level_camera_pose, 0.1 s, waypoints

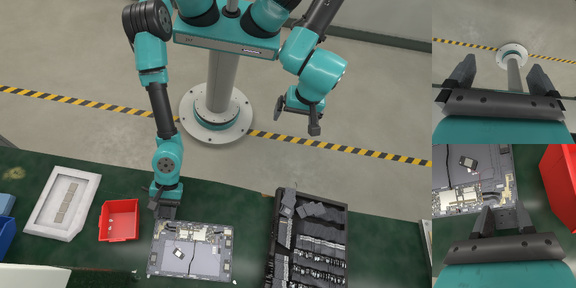R -91 847 174, -5 75 -66, -100 0 8, 41. L 282 622 413, 0 100 0, -99 0 16, 94. Camera 874, 7 89 45, 100 -8 0
R477712294495575434400500508041 L570656353500600500401500516094

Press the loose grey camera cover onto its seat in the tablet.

R477709290494575434400500508035
